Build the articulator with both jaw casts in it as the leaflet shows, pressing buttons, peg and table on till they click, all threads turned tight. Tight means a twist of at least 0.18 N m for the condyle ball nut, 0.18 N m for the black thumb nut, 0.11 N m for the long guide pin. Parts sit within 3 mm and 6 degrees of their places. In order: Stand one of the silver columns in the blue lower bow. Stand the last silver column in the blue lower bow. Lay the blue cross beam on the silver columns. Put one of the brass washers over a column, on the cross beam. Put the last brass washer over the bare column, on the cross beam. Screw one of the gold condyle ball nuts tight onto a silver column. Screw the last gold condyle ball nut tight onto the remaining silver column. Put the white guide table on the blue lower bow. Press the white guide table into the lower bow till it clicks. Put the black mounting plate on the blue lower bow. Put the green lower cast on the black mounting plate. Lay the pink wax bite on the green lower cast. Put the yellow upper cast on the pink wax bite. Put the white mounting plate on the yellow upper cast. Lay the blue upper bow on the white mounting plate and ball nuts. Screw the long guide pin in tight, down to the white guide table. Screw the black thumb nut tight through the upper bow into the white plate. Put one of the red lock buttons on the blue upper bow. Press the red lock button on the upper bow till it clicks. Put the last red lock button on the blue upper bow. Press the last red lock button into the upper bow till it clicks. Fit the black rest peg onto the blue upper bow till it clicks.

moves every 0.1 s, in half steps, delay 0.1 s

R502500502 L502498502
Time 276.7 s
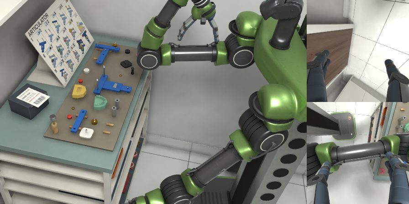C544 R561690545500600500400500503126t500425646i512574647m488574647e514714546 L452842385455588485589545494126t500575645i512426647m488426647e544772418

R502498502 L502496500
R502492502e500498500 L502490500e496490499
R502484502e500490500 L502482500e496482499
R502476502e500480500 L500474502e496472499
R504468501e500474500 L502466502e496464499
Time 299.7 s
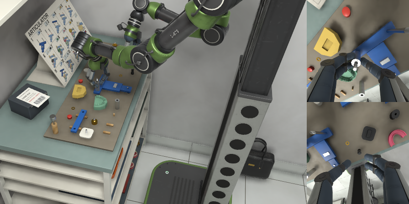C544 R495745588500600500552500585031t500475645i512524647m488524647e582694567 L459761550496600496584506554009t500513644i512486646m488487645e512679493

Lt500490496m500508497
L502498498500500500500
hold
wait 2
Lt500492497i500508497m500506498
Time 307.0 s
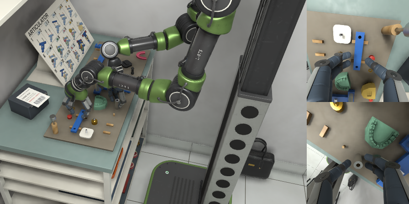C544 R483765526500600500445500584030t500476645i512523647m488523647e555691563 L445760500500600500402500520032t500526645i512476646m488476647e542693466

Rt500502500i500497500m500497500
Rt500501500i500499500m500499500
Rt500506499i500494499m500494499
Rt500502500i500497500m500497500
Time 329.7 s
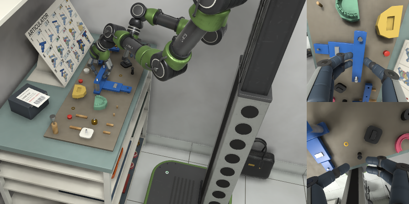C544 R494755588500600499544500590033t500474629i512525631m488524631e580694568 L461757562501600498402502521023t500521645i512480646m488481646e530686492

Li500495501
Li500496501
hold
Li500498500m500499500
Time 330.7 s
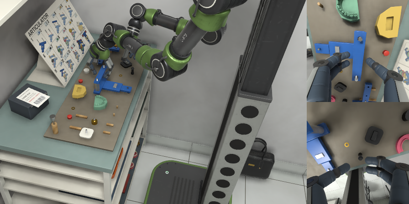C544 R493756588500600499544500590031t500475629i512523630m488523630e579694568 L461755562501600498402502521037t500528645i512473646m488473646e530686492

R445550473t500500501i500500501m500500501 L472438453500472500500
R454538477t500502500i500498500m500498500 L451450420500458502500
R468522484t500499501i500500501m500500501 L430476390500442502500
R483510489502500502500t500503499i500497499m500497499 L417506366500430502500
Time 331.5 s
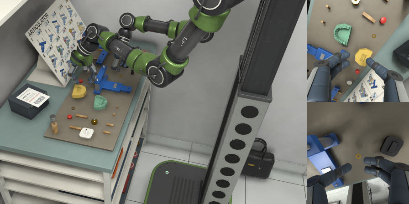C544 R482765583500600500545499589025t500478629i512520630m488521630e571694571 L444750536501600500404501470037t500528645i512473646m488473646e526687485

L457578431498462502500
L474562452500476502500
L486540472500486502500
hold
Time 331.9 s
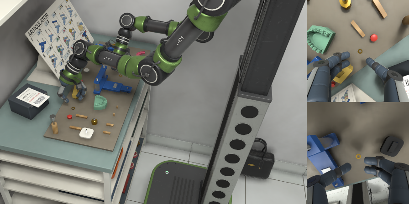C544 R482765583500600500545499589026t500477630i512521630m488521630e571694571 L435763523501600500415500447037t500528645i512473646m488473646e519684485

hold
hold
hold
hold
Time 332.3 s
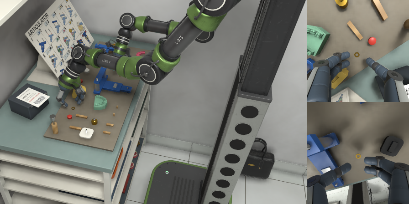C544 R482765583500600500545500589026t500477630i512521630m488521630e571694571 L434766521500600500417500445037t500528645i512473646m488473646e518684485

hold
hold
L502498502
hold
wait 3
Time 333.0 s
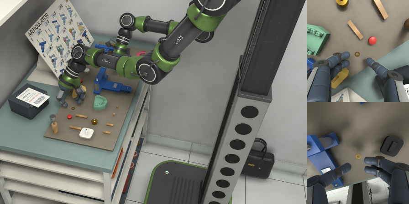C544 R482765583500600500545500589026t500477630i512521630m488521630e571694571 L434766521500600500416500445037t500528645i512473646m488473646e518684485

Lt500504501i500496501m500496501
Lt500517504i500483504m500483504
Lt500532503i500468503m500468503
Lt500539499i500465500m500464500
Lt500531497i500468497m500468497
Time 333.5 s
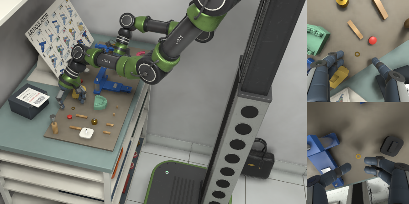C544 R482765583500600500545500589026t500477630i512521630m488521630e571694571 L434766521500600500416500445081t500550650i512452651m488452651e518684485

Lt500519496i500480496m500480496
Lt500508498
hold
Lt500499500i500501500m500501500
R502510500 Lt500490500i500510500m500510500
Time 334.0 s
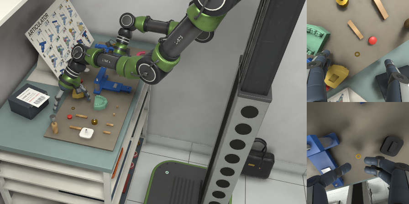C544 R482765583500600500545500589026t500477630i512521630m488521630e571694571 L434766521500600500416500445126t500575646i512426647m488426647e518684485

R502524502498500500500 Lt500488500i500512500m500512500
R503540504 Lt500489499i500511499m500511499
R503550504 Lt500490499i500510499m500511499
R502548502 Lt500489500i500511500m500511500
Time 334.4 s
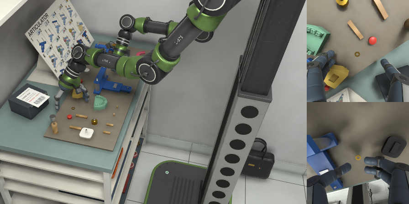C544 R482768583500600500545500589026t500477630i512521630m488521630e570694571 L434766521500600500416500445108t500563646i512438647m488438647e518684485

R502538500 Lt500488500i500512500m500512500
R502522498 Lt500488500i500513499m500513498
R502510498 Lt500488496i500512495m500512495
Lt500497499i500502500m500502500
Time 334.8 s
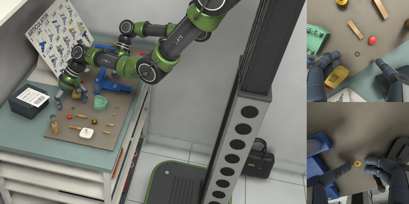C544 R483775583500600499545500589026t500477630i512521630m488521630e568694572 L434766521500600500416500445081t500550646i512452646m488452646e518684485

Lt500498500i500502499m500502499
Rt500505500i500495500m500495500 Lt500498500i500501500m500501500
Lt500493499i500506498m500506498
Rt500505500 Lt500493499i500505499m500505499
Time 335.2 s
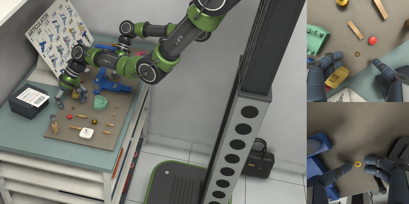C544 R482776583500600499545501589023t500479630i512519630m488519630e568694572 L434766521500600500416500445068t500544644i512458644m488458644e518684485

Rt500505500i500495500m500495500 Lt500499497i500500499m500500499
Rt500505500i500495500m500495500 Lt500500499i500501500m500501500
Rt500505500m500495500 Lt500503499i500498500m500498500
Rt500505500i500495500m500495500 Lt500499500i500502499m500501499
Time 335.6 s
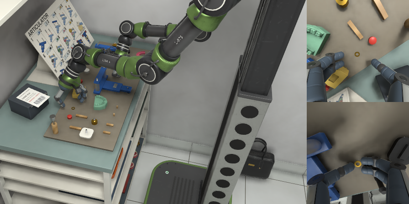C544 R483776583500600499545500589011t500485629i512514630m488513630e568694572 L434766521500600500416500445062t500540642i512460643m488461643e518684485

R502500500t500505500i500495500m500495500 Lt500501500i500499500m500498500
Rt500505500i500495500m500495500 Lt500498500i500501500m500501500
Rt500505500i500495500m500495500 Lt500496499i500502500m500502500
Rt500505500i500495500m500496500
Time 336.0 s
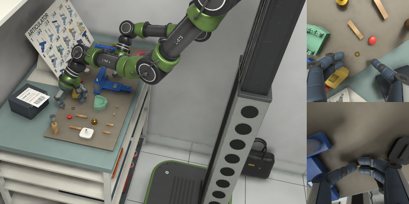C544 R483776583500600499545500589000t500491629i512508630m488508630e568694572 L434766521500600500416500445062t500540642i512461643m488461643e518684485

R502500500t500502499i500499499m500499499
Rt500503498i500498499m500497499
Rt500503498i500498499 Lt500504499i500498498m500498499
hold
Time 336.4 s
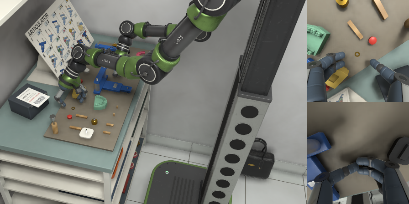C544 R483776583500600499545500589000t500494628i512505630m488505630e568694572 L434766521500600500416500445057t500537641i512463643m488463642e518684485

hold
hold
R502490500 Lt500495492i500505492m500505492
R500476498 Lt500489489i500511490m500511489
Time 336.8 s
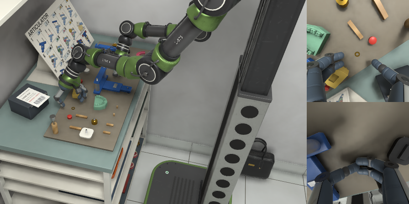C544 R483776583500600500545500589000t500495628i512505630m488504630e568694572 L434766521500600500416500445062t500540640i512461641m488461641e518684485

R492452493 Lt500489490i500511491m500511490
R483430487 Lt500490495i500510495m500510495
R465406477 Lt500491499i500509499
R446392466 Lt500495500i500505500m500505500
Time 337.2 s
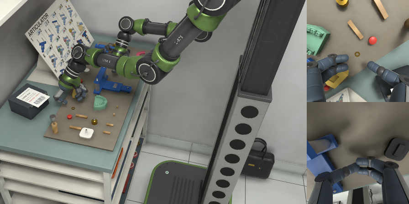C544 R481768582500600499545500589000t500495628i512505630m488504630e569694572 L434766521500600500416500445036t500528629i512474631m488474631e518684485

R432396459 Lt500499500i500501500m500501500
R429414455 Lt500497499i500502499m500503499
R438448460t500501500m500499500 Lt500498500i500502500m500502500
R453476469500500502500 Lt500498499i500502499
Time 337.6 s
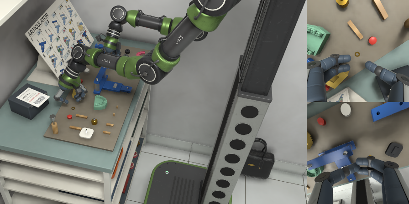C544 R471753576500600500545500589000t500495628i512505630m488504630e564693572 L434766521500600500416500445028t500523629i512478630m488477630e518684485

R472494481i500499500 Lt500497498i500503499m500502499
Lt500500501i500500501m500501500
Lt500501501i500500501
R502500498500500500500
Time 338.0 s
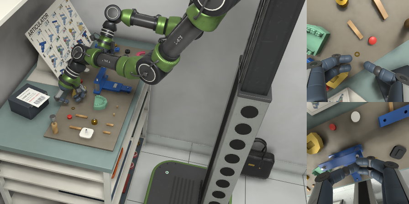C544 R466752573500600500545500589000t500495629i512505630m488504630e559692573 L434766521500600500416500445025t500521629i512480630m488479630e518684485

hold
hold
hold
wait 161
R516504507t500500499i500501500m500500499
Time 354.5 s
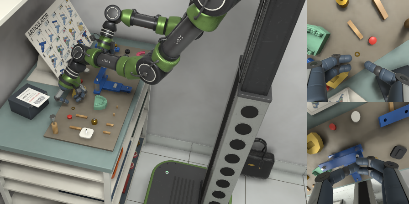C544 R466752573500600500545500589000t500495629i512505630m488504630e559692573 L434766521500600500416500445026t500522629i512479631m488479630e518684485

R532512516t500494500i500506500m500506500
R555530529t500487501i500513501m500514501
R572546540t500485501i500515501m500516501
R574556542m500512500
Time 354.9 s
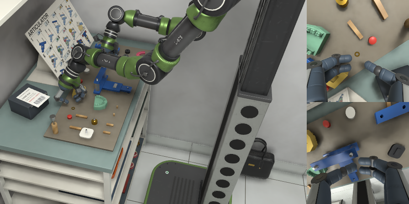C544 R471755576500600500545500589008t500487629i512512631m488512631e562693572 L434766521500600500416500445026t500522629i512479631m488479630e518684485

R567556539t500494500i500506500
R553548528
R539538519
hold
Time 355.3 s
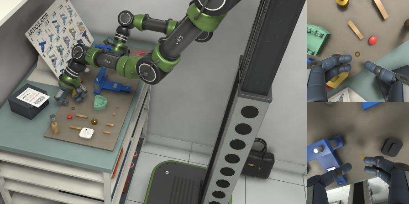C544 R481763582499600500545501589025t500478630i512520631m488521630e570694572 L434766521500600500416500445026t500522629i512479631m488479630e518684485

R511510504
hold
hold
hold
hold
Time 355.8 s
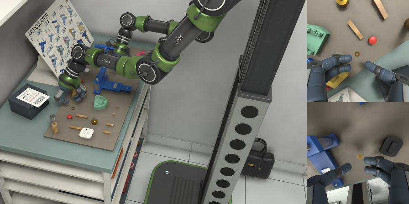C544 R482765583500600500545500589026t500478630i512521631m488521630e571694571 L434766521500600500416500445026t500522629i512479631m488479630e518684485

hold
R503498504500482500500 L504514499
R503500505500466498500 L504530499
R506500509500456498500 L506546499
R506500507500458498500 L504550499
R503498505500470500500 L504544499
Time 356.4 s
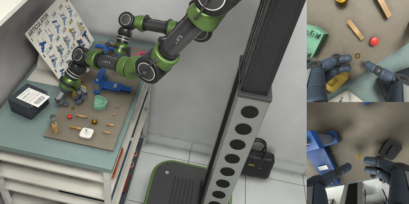C544 R483765584500600500533500594026t500478630i512521631m488521630e569694572 L435769521500600500416500445026t500522629i512479631m488479630e516683486

L502532500
L504520499
hold
hold
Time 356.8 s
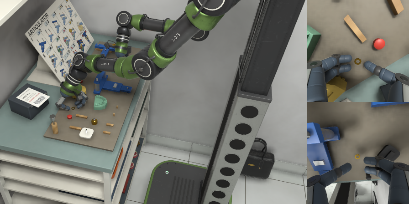C544 R483765585500600500520500598026t500478630i512521631m488521630e566693573 L435776522500600499416500445026t500522629i512479631m488479630e514681488

hold
hold
Lt500500501
hold
L504502499502502500500
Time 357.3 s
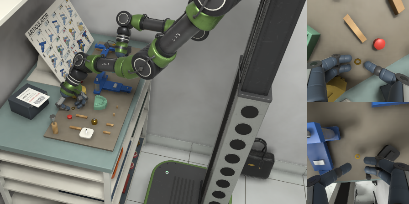C544 R483765585500600500520500598026t500478630i512521631m488521630e566693573 L435776522500600500417500445026t500522629i512479631m488479630e514681488

L504504499t500497501i500505500m500504500
Lt500496501
Lt500496500i500505499m500505500
Lt500495500i500505499m500505500
